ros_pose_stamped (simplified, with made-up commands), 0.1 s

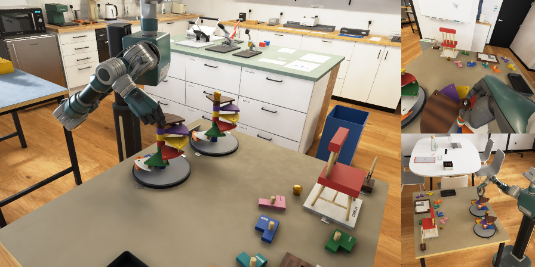R 240 -439 205, 28 37 -88, 81 -59 0, 12, tips 17 27 124, 15 61 125, 7 45 63, -10 43 56, -22 42 50. Base. Camera 534 -1244 623, -16 86 -48, 98 21 4
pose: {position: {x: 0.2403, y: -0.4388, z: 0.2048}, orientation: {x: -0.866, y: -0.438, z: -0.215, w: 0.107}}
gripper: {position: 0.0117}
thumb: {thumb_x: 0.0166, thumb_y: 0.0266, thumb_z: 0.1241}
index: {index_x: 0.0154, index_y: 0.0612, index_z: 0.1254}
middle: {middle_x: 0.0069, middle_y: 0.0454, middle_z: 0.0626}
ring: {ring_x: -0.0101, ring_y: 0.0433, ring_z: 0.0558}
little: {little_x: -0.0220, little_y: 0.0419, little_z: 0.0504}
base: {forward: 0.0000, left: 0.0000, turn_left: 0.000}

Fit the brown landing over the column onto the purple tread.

pose: {position: {x: 0.2417, y: -0.4376, z: 0.2046}, orientation: {x: -0.858, y: -0.453, z: -0.214, w: 0.111}}
gripper: {position: 0.0000}
thumb: {thumb_x: 0.0212, thumb_y: 0.0649, thumb_z: 0.1071}
index: {index_x: 0.0235, index_y: 0.0248, index_z: 0.1062}
middle: {middle_x: 0.0068, middle_y: 0.0450, middle_z: 0.0630}
ring: {ring_x: -0.0102, ring_y: 0.0435, ring_z: 0.0557}
little: {little_x: -0.0216, little_y: 0.0419, little_z: 0.0503}
